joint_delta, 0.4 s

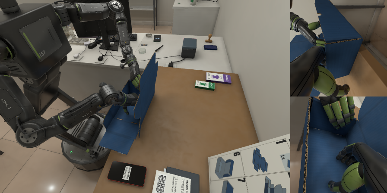R joints 39 26 -47 92 53 -65 -11, 499 -62 17, -1 1 -100, 59 81 1, 56, tips 15 11 124, 21 82 125, 4 83 125, -12 82 122, -28 85 109. L joints 83 46 -121 104 -19 -12 39, 525 107 45, 76 -7 -64, 9 100 0, 60, tips 15 -10 124, 22 -87 125, 4 -83 125, -13 -84 121, -28 -85 109. Torso joints 424. Base. Camera 708 -508 609, -20 67 -72, 97 24 -6

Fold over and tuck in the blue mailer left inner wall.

R499491488474502491494507t499501500i500500500m500514503r500500500l500500500 L499485498492508495501490t500492500i499500500m501500500r500510500l500512500 B500500500
